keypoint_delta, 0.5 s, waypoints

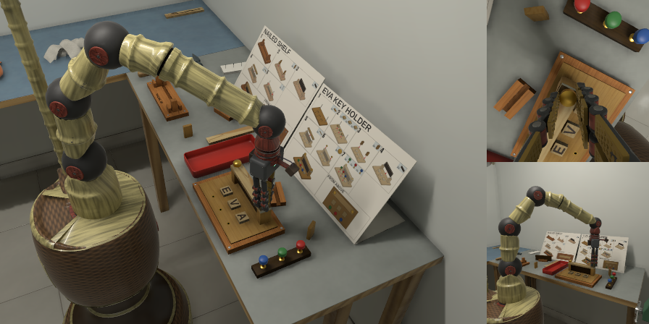R 59 955 883, 0 100 1, -58 0 -81, 24. Base. Camera 1073, 0 68 74, 100 0 0

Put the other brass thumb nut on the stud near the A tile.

R498503498487500479514499517 B500500500
